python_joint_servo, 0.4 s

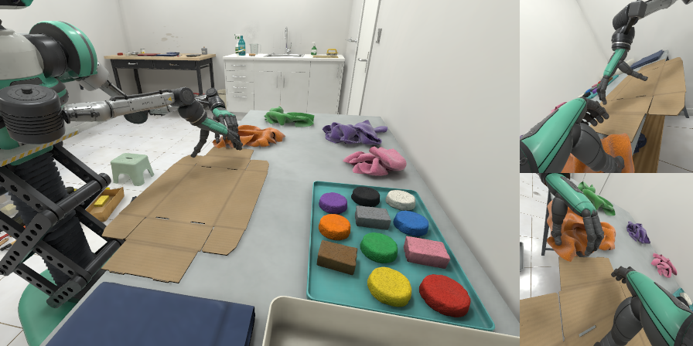R joints 81 -1 -84 63 60 -55 23, 563 169 864, -2 -3 -100, 71 70 -3, 96, tips 15 -30 112, 21 124 112, 4 124 114, -13 125 109, -29 119 90. L joints 22 33 11 80 91 -78 -59, 534 318 858, 18 -48 -86, -62 62 -47, 69, tips 16 1 123, 21 -83 125, 4 -83 125, -12 -83 122, -28 -85 110. Torso joints 242. Base. Camera 878 -610 1228, -18 86 -47, 98 20 0
right.servo_j([1.416, -0.013, -1.462, 1.096, 1.039, -0.965, 0.393])
right.gripper.move(0.096)
right.move_thumb(0.015, -0.030, 0.112)
right.move_index(0.021, 0.124, 0.112)
right.move_middle(0.004, 0.124, 0.114)
right.move_ring(-0.013, 0.125, 0.109)
right.move_little(-0.029, 0.119, 0.090)
left.servo_j([0.377, 0.581, 0.196, 1.400, 1.587, -1.354, -1.034])
left.gripper.move(0.069)
left.move_thumb(0.016, 0.001, 0.123)
left.move_index(0.021, -0.083, 0.125)
left.move_middle(0.004, -0.083, 0.125)
left.move_ring(-0.012, -0.083, 0.122)
left.move_little(-0.028, -0.085, 0.110)
torso.move(0.242)
base.move(0.000, 0.000, 0.000)

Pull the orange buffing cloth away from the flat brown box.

right.servo_j([1.413, -0.010, -1.459, 1.096, 1.041, -0.958, 0.392])
right.move_thumb(0.015, -0.030, 0.113)
right.move_little(-0.030, 0.120, 0.089)
left.servo_j([0.384, 0.640, 0.175, 1.498, 1.472, -1.297, -0.819])
left.gripper.move(0.058)
left.move_thumb(0.015, -0.010, 0.125)
left.move_index(0.020, -0.083, 0.125)
left.move_middle(0.005, -0.084, 0.125)
left.move_ring(-0.012, -0.084, 0.122)
